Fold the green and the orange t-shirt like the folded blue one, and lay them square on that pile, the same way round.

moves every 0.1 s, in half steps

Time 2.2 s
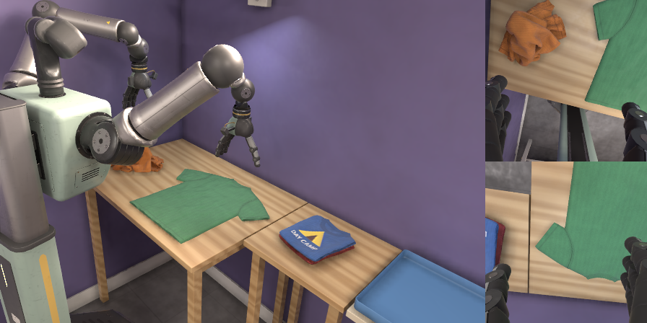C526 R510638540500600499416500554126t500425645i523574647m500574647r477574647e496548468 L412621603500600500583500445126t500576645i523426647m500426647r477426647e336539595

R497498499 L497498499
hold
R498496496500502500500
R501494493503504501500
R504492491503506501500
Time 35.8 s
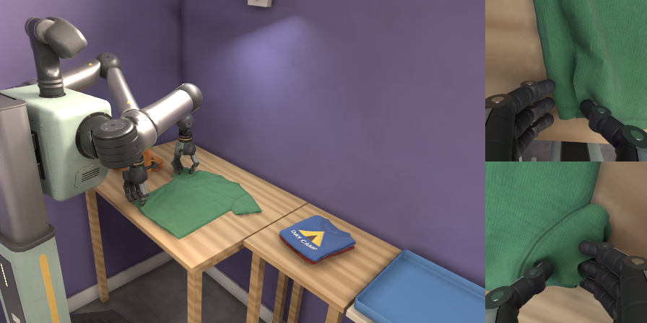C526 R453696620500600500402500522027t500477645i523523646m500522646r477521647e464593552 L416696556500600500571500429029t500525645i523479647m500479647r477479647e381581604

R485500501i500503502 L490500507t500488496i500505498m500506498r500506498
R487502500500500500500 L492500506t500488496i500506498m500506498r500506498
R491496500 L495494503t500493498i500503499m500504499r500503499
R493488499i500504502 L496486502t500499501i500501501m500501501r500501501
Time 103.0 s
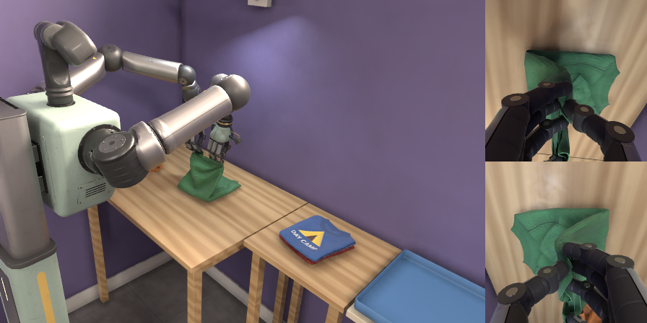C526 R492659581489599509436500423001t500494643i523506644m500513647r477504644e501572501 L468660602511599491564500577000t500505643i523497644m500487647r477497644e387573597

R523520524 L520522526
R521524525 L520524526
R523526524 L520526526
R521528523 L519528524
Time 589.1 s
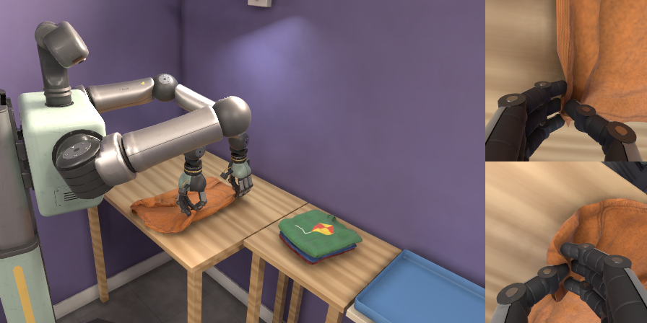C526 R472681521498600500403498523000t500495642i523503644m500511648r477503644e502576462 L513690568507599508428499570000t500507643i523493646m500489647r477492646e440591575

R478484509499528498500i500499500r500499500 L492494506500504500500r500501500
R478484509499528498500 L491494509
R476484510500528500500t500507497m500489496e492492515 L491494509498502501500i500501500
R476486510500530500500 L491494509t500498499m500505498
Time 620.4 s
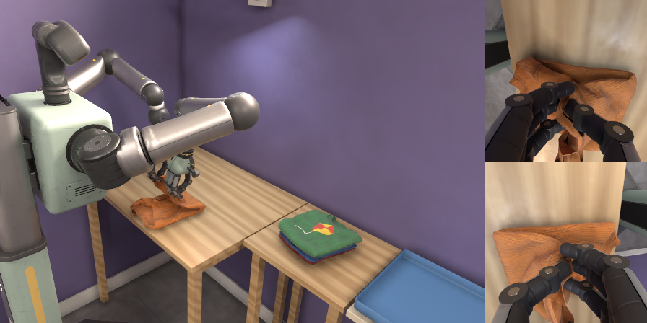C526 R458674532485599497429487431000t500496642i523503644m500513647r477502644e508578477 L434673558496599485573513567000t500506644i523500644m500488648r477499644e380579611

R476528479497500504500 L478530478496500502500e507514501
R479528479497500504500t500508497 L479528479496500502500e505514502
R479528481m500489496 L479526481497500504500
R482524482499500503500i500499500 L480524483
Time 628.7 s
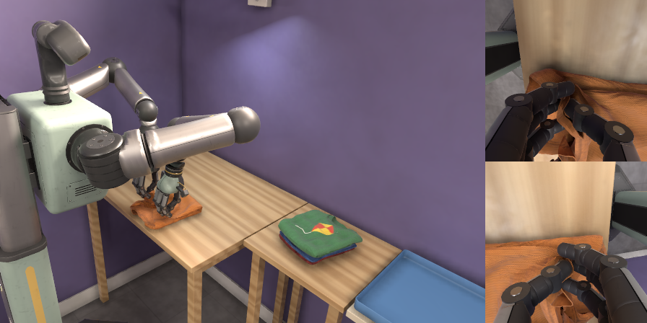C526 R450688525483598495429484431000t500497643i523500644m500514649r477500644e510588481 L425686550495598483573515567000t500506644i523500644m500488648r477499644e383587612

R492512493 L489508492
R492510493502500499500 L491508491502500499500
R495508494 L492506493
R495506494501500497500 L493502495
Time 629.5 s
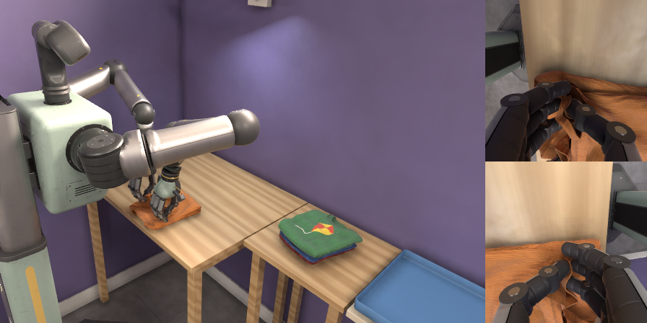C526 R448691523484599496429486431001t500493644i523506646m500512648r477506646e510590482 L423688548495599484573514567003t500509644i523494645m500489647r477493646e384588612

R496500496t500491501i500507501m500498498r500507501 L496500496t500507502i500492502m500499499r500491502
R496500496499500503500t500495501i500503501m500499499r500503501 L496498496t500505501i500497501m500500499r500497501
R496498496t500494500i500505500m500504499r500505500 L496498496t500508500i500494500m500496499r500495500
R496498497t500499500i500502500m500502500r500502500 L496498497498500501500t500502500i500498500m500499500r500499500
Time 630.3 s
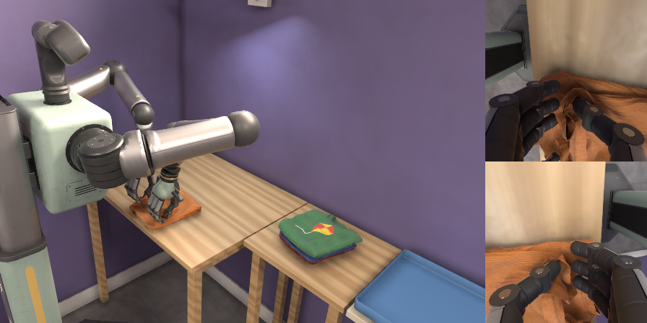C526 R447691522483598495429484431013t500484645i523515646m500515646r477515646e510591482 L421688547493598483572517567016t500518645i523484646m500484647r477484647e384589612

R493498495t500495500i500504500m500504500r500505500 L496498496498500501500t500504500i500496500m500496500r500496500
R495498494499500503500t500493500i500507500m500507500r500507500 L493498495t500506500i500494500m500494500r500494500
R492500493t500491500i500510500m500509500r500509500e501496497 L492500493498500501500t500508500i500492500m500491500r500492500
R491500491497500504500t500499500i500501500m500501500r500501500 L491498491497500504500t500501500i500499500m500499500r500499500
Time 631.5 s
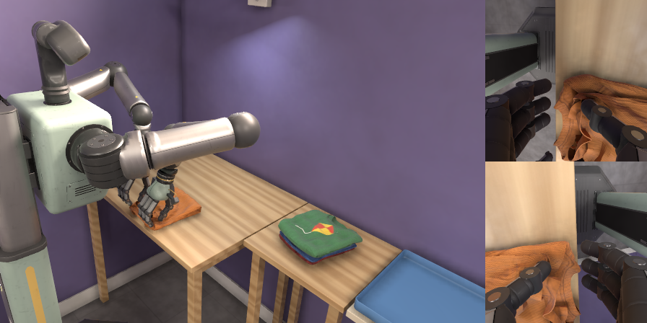C526 R441690516476596488431474432035t500473645i523525647m500525646r477525647e510592482 L416688542487596477572526565035t500527645i523474647m500474647r477475647e384591613

R496492497 L496492497
R497484499 L497486499
R500476500 L500478500e495480498
R500468500 L502472499e495476498
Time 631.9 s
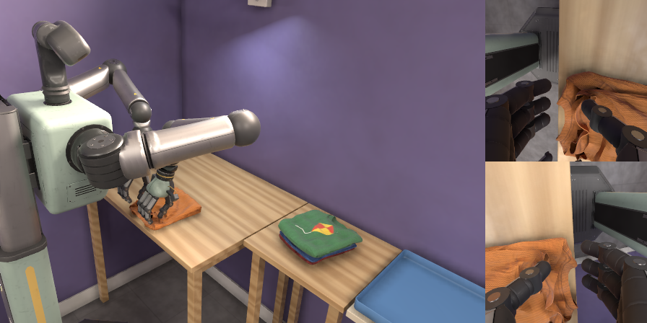C526 R441687516475596488431474432035t500473645i523526647m500526646r477525647e510590481 L416684542487596476572526565035t500527645i523474647m500474647r477474647e383588613

R499464498502500499500 L502468499502500499500e493476499
R500464500 L500468500e491478500
R500468500501500497500 L500472500501500497500e490480498
R500472500t500499500m500501500r500501500 L503474501t500501500e491484500
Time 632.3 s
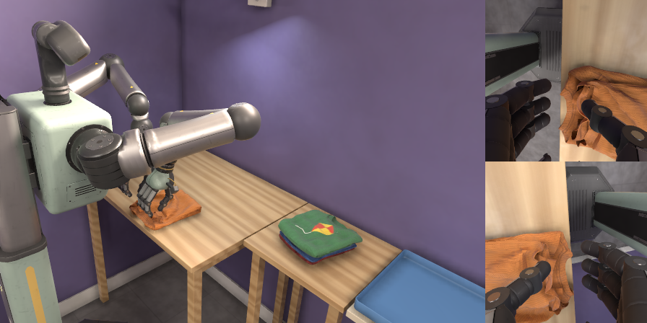C526 R441679517477597489431476432035t500473645i523526647m500526646r477525647e510585479 L416678542488597478572524565035t500527645i523474647m500474647r477474647e381583612

R504476503 L504480504
R508480507502500499500 L509484509502500499500
R515484513 L517486516
R522484518501500497500i500501500 L520486521502500499500i500499500m500499500r500499500
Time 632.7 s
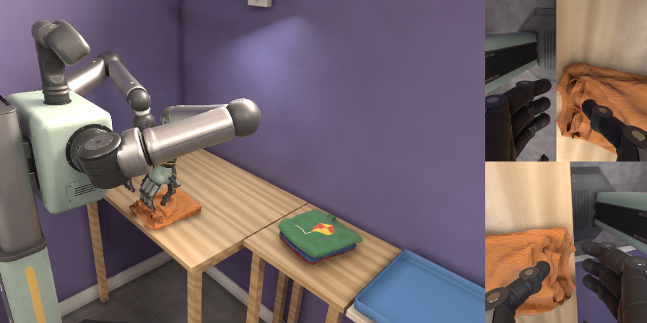C526 R444675519477597490431477432037t500472645i523526647m500526646r477526647e510582477 L419674545488597478572523565036t500528645i523474647m500474647r477474647e380581612

R530484523503500496500 L525486528503500496500
R533484526 L530486532503500496500
R539486529503500496500 L534486537
R544486534503500496500t500499500r500501500 L538486539504498498500t500501500
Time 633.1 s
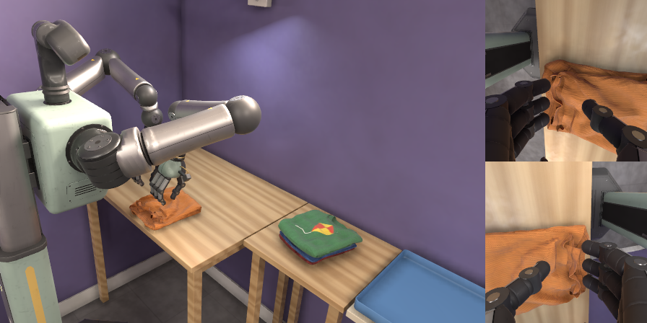C526 R452672525479598492430480431037t500472645i523526647m500526646r477526647e509580476 L426672553490597480572521566037t500528645i523474647m500473647r477474647e379579612

R547486535503502496500e495486498 L538488541504500496500e500486496
R547486535503502496500e496486500 L539488543503500496500e502486495
R547488537503500496500e496488502 L542488544503500496500
R547488537503500496500i500501500m500501500 L539490543503500496500i500499500m500499500r500499500
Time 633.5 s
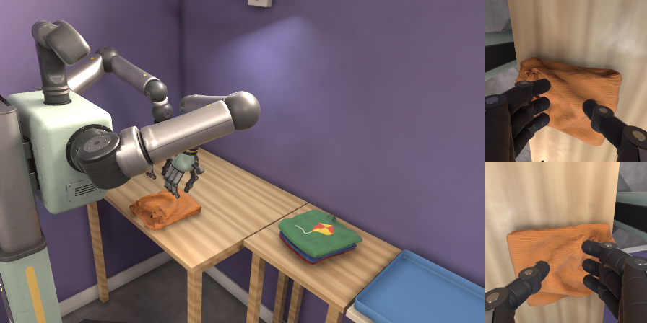C526 R463670534481598494430482431037t500471645i523526647m500526646r477527647e508577475 L435669562493598481573518566038t500529645i523473647m500473647r477474647e379576611

R545490536503500496500 L538492541503500496500
R541490533503500496500 L538490539
R540492531503500496500 L534492537504500498500
R536492527503500496500t500499500r500501500 L530492532504498498500t500501500
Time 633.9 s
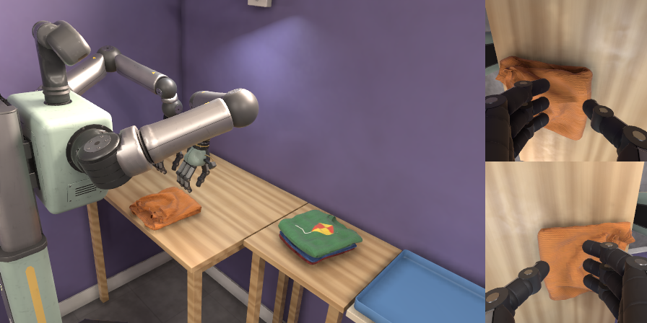C526 R472668541483598495429484431038t500471645i523527647m500527646r477527647e507576477 L444668571494598483573516567039t500529645i523473647m500473647r477473647e381576610

R531492522 L525494528503498496500
R525494519504500498500 L520494521
R515496513 L513496513
R510496506 L509496509502500499500
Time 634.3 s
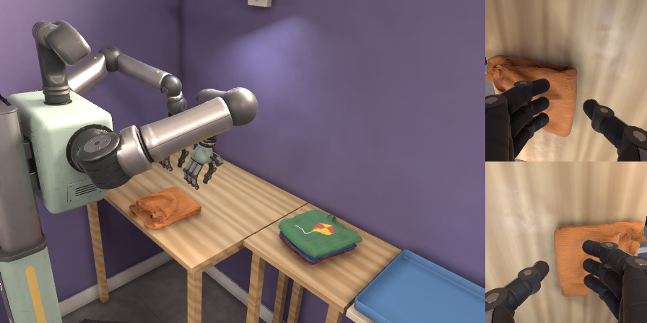C526 R477667545483599497429486431039t500471645i523527647m500527646r477528647e507575478 L448667576495599483573515567039t500529645i523473647m500473647r477473647e382575609

R504498503
hold
hold
hold
R499502498 L499504498
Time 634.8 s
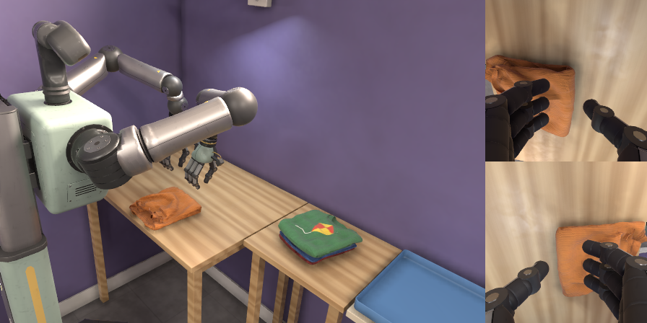C526 R477667546484599497429486431039t500471645i523527647m500527646r477528647e507575479 L448667576496599484573514567039t500529645i523473647m500473647r477473647e383575609

R497508499 L500508496
R495516498498500501500 L500516496
R495522498 L499522494498500501500
R496528500 L500530491e516512496
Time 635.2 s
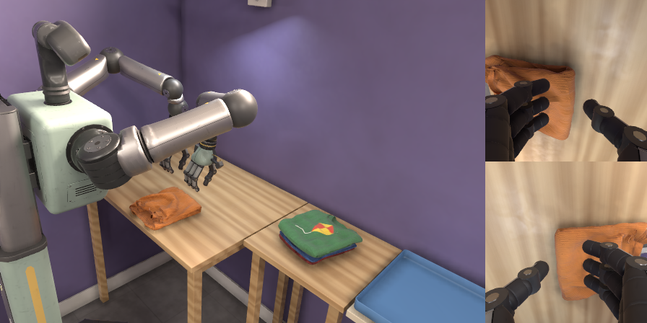C526 R477670545483598496429485431039t500471645i523527647m500527646r477528647e507577480 L448670575495599484573515567039t500529645i523473647m500473647r477473647e384577609

R495534498498500501500 L500534491499500503500e520512495
R495536498 L500536491e519520497
R493536499499500503500 L502536490498502501500
R493536499 L500538491
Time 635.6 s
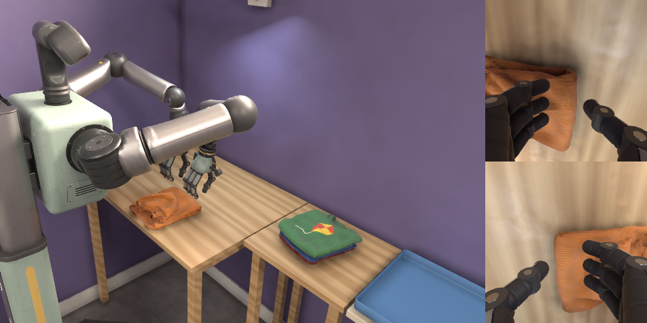C526 R476678546482598495429483431039t500471645i523527647m500527646r477528647e507582482 L449678574494598482573517567039t500529645i523473647m500473647r477473647e387581609

R495534498e499516512 L499534494500500500500
R495532498500500500500 L499532494
R496528500 L499528494500500500500
R497526499 L498526496
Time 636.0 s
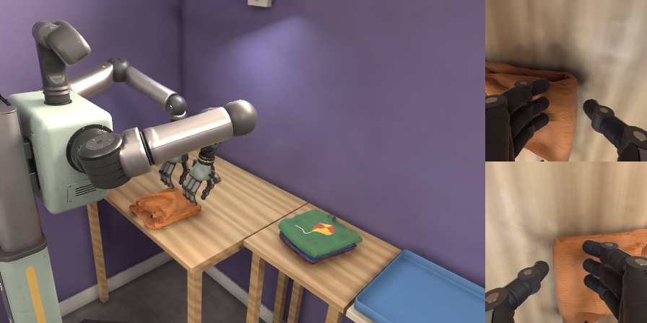C526 R475686546482598495430483431039t500471645i523527647m500527646r477528647e507585484 L449686573493598482573517567039t500529645i523473647m500473647r477473647e390585609

R499522498500500500500 L497522499
R496520497 L496520497
R496520497 L496520497
R499520498 L499520498
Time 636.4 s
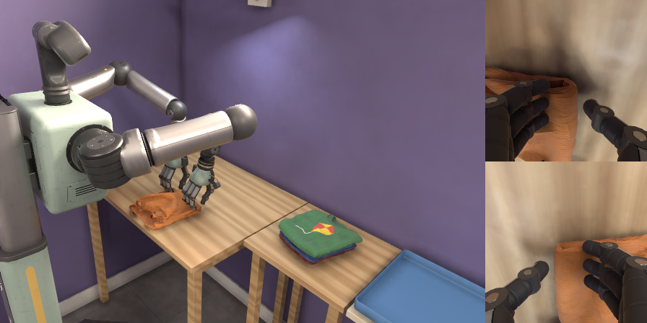C526 R475691546481598494430483431039t500471645i523527647m500527646r477528647e508588485 L449691572493598482573517567039t500529645i523473647m500473647r477473647e390588609

R499520498 L499520498
R497516499 L499518498
R497514499 L497514499
R499510498 L497510499
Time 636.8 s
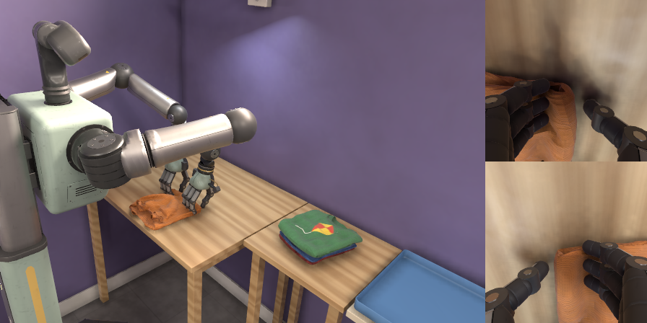C526 R475695546481598494430483431039t500471645i523527647m500527646r477528647e508591486 L449695572493598482573517567039t500529645i523473647m500473647r477473647e391591609

R499506498t500502500i500498500m500499500r500498500 L496508497t500498500i500502500m500502500r500502500
R496506497t500503499
Rt500507498i500497499m500497499r500496499 L496508496t500498500
R496506496t500511497i500495499m500495499r500495499 L493508495
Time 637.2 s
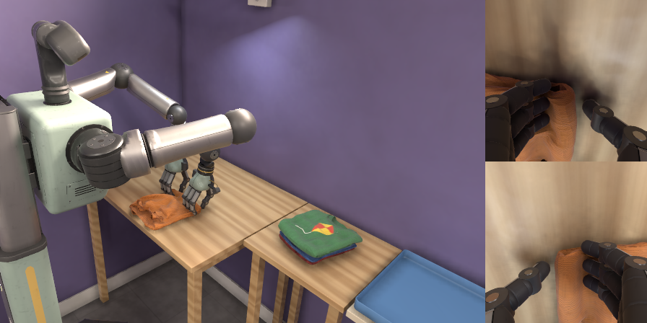C526 R475695546482598495429484431036t500473644i523526647m500526646r477526647e508591486 L449695572494598483573516567037t500528645i523474647m500473647r477474647e391591609

R495506494r500495499 L492510493t500494498i500502499m500503499r500503499
R494504492t500509498i500495499m500495499r500495499 L489510492t500490498i500504499m500505499r500505499
R495502494t500508498i500495499m500494499r500494499 L489510492t500491498i500504499
R493502495t500507499i500495499m500495500r500495499 L492508493t500490498i500505499m500505499r500505499
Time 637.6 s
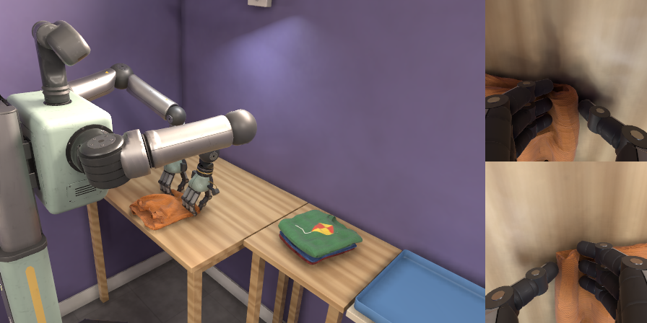C526 R474696545481598495430483431021t500483642i523520645m500521645r477521645e508592486 L448695572494598483573516567027t500521643i523477646m500477646r477478646e391592609

R493502495i500496499m500495500r500495499 L492506493t500491497i500506499m500506499r500505499
R495502494t500505499i500496499m500495500r500495499 L492506493t500492498i500506499r500505499
R495502494i500496500r500496500 L492506493m500505500r500504499
R492504493t500504499m500496500r500496500 L492506493t500495500i500504500r500504500
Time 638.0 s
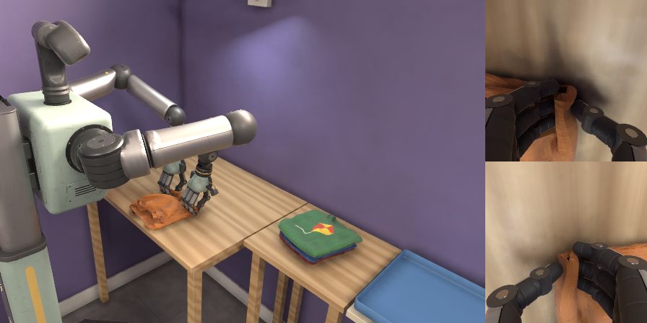C526 R473696544481598495430483431012t500488641i523516644m500517645r477516645e508592486 L447696570493598482573517567014t500514641i523483645m500482644r477483645e391592610

R492504493t500504499i500497500m500496500 L493506495m500503501
R495504494t500504499i500497500r500497500 L493506495t500495499i500503500m500503501r500503500
R495504494t500504499m500497500 L492506493i500503500m500504501r500503500
R495504494t500504499i500498500r500498500 L492506493t500494498r500503500
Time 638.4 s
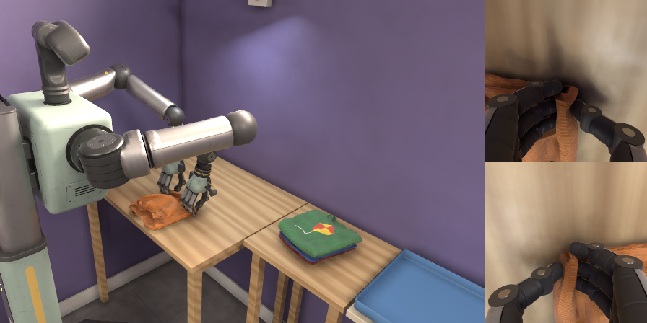C526 R472696543481598495430483431007t500489641i523512645m500514644r477513644e508592485 L446696570494598482573517567010t500513642i523486645m500485644r477486644e390592610

R495504494t500505499i500498500m500497500r500498500 Li500502499r500503500
L494508496i500502499m500503500
Rr500498500 L494508496t500494498r500503500
Ri500498500m500497500 Lm500504500
R496504496t500506498m500496500r500498500
L494508496t500494498i500502500
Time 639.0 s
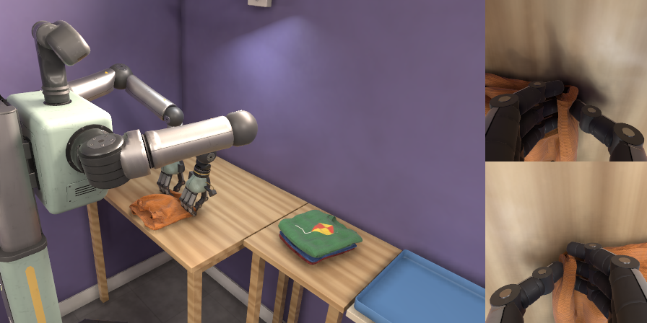C526 R471696543482598495430483431006t500490642i523510645m500513645r477512645e508592485 L446696569494598482573517567009t500512642i523488644m500486645r477488645e390592610

Rr500498500
Rm500496500 Lt500493498
Ri500499500r500497500
hold
Rt500507498 Lm500504500
Ri500499499m500495499 Lr500503500
hold
Ri500498499r500497499 Lt500493498i500502500
Rt500507497i500499500 L494508496r500503499
R497502495 L494506496m500505500
R497498495 L496502496
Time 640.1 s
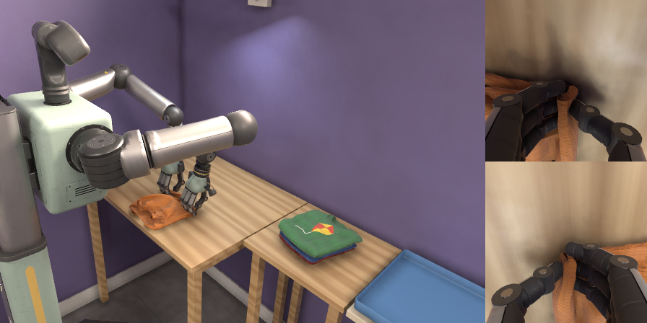C526 R471696543481598495430483431006t500490643i523508644m500513645r477510645e508592485 L446695569494598482573517567007t500511643i523490645m500486645r477489645e390592610

R498490496 L496494496t500493497m500506499r500504499
R498482496501500497500i500499500m500494499 L496486497502500499500i500502499
R498474496t500507497 L497476499t500493497
R499470498503500496500t500507497r500497499 L497470499503500496500
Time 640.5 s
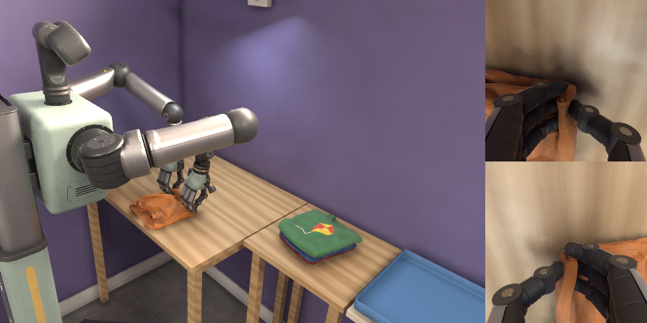C526 R471692542483598495429484431006t500491642i523508644m500514646r477510645e509590484 L446692569494598483573516567006t500510642i523491644m500486646r477490645e389590610

R497466499i500499500m500493498 L497466499m500506498e493476499
R497466499504502498500t500507497 L499466498504498498500e495474498
R499466498 L502466499504498498500e496478497
R501468497503500496500 L500468500503500496500e493482499
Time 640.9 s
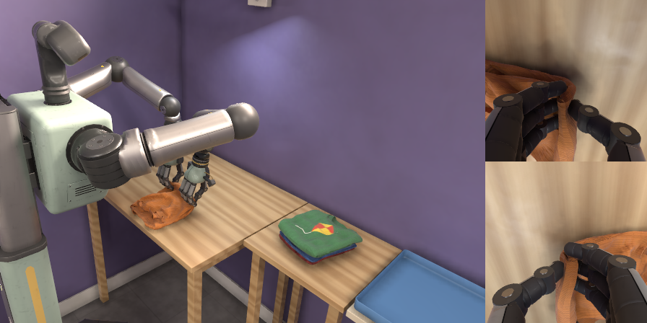C526 R471685542484599498429487431005t500491642i523507645m500514646r477510645e509586481 L446685569496599485573513568006t500510642i523491644m500486646r477490645e387585610

R500466500 L501466502503500496500
R498466501503500496500 L500466500503500496500
R500466500504500496500e495476494 L500466500503500496500
R501466502504500496500 L501464502504500496500
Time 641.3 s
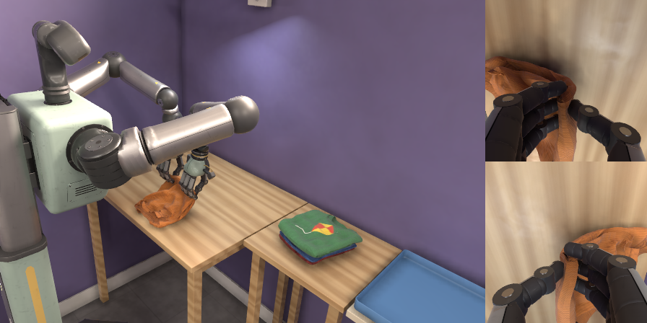C526 R472677543488599500428491431005t500491642i523507645m500514646r477510645e508581480 L446677570499599487573509568006t500510642i523491644m500486646r477490645e385581610

R501462502504502496500 L503462501504500496500
R503462501504502496500 L503462501504498496500
R504460503505500493500 L504460503506498495500
R504460503505500493500 L504460503505500493500
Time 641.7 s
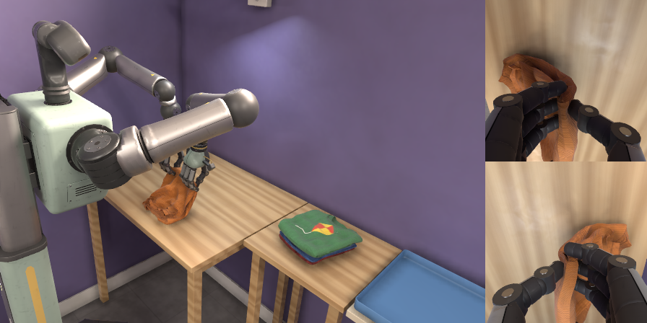C526 R473669544492600504428497431005t500491642i523507645m500514646r477510645e507576477 L447669571503600491573503568006t500510642i523491644m500486646r477490645e383576609

R504460503506500495500i500499500 L502460504505500493500
R504460503506500495500 L504460504506498495500
R504460504505502493500 L506458504506498495500
R504460504505502493500r500497499 L504460503505500493500e489472492
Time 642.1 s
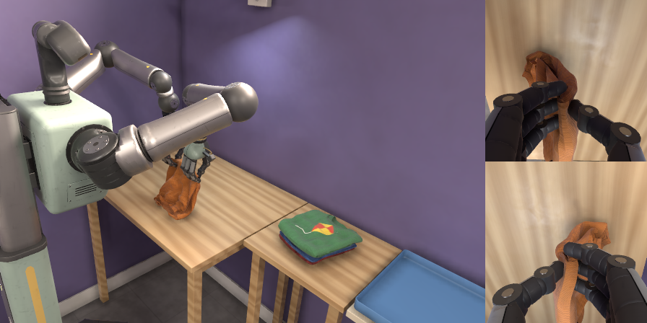C526 R474661545496600509427503432005t500491642i523507645m500514646r477510645e506571475 L449660572508600496572497569006t500510642i523491644m500486646r477490645e380571608

R504460504506500495500t500508497 L504460504505500493500
R504460504506500495500 L504460504506500495500
R507462505505502493500e490476494 L506462504506500495500
R507462505504502494500m500492498e486472494 L506462504506500495500e489470487
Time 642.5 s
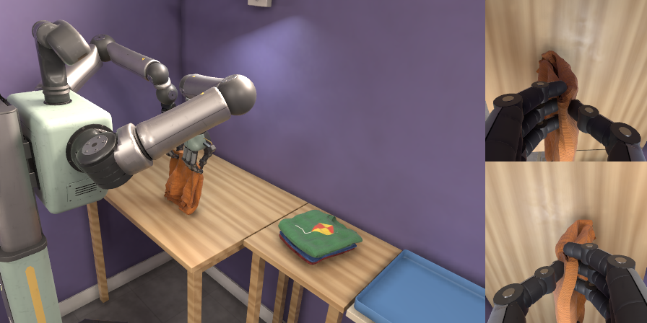C526 R476652546501599513427510432005t500491643i523507645m500514646r477509645e505566472 L450652573512599500572491569006t500510642i523491644m500486646r477490645e378565607

R505464506504500496500e485468492 L505462506504498496500e487462482
R508460507506500495500i500499500r500496499e481462489 L506460508504498494500e487466484
R511458508505500493500e483466493 L512460510505500493500
R512460510504500494500e487478496 L513460512506500495500
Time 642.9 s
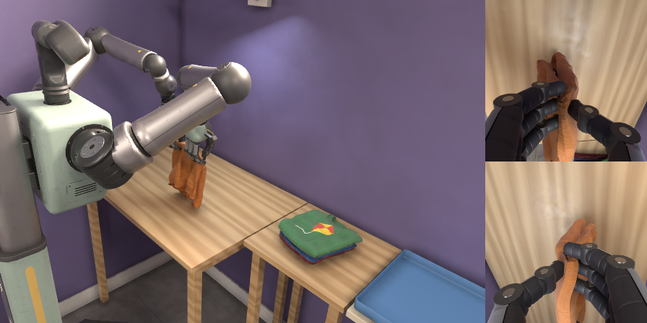C526 R478644548505599517428515433005t500491643i523506645m500514647r477509645e501558470 L452644575517599504571485569006t500510642i523491644m500486646r477490645e375558603

R513460513506500495500i500499499e488482495 L513458513506500495500
R516458514506502495500t500509496 L516458514505498493500
R516456514505502493500 L516456514505498493500
R517456516505500493500 L517456516506500495500
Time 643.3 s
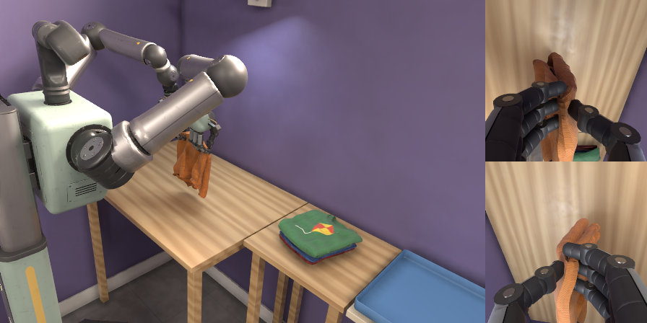C526 R481635552509597521428521434005t500491643i523506644m500514647r477509645e499554469 L456635579521597508570479569006t500510642i523491644m500486646r477490645e373554601

R517458516506500495500 L517458516506500495500e497474481
R517460516506502495500e481476498 L517460516506498495500e494466474
R516462514505502493500e474468497 L516462514506498495500e494472479
R515464513504500494500e479474499 L513464513504500494500e498484487
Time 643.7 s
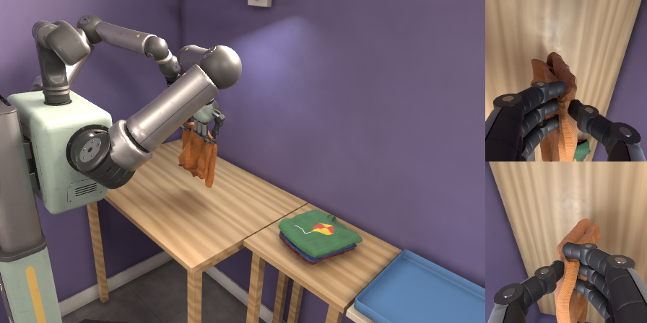C526 R485626556514596524428526435005t500491643i523506644m500514647r477509645e495549467 L460627582525596512568474568006t500510642i523491644m500486646r477490645e372548596

R513466513504500496500e487486502 L513468513504500494500
R513472513504502496500e492492502 L513472513504500496500
R512476510 L512476510
R510480506503500496500 L508480507503500496500
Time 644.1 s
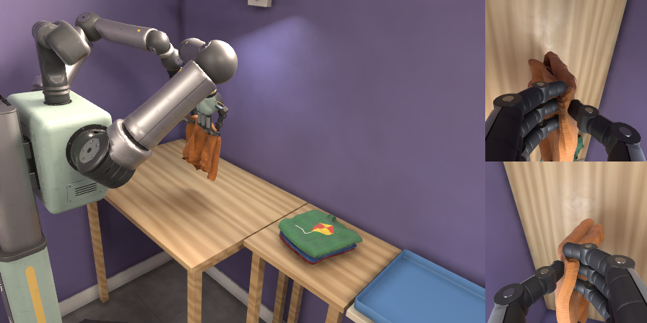C526 R488621559516595526429529436005t500491643i523506644m500514647r477509645e492546467 L463621585527595514568471567006t500510642i523491644m500486646r477490645e372546595

R506486504 L504486504
R502490504 L501490502
R500494500502500499500 L500494500
hold
